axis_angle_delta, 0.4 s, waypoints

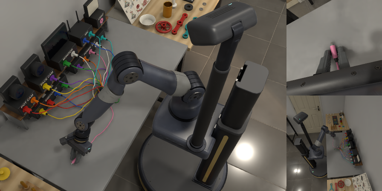R 403 456 15, 8 49 -87, 99 -16 0, 20. Base. Camera -123 783 1320, 26 -50 -83, -88 -47 0

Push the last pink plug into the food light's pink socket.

position: -0.1 0.0 -0.2; gripper: 0.0
base: 0.0 0.0 0.0
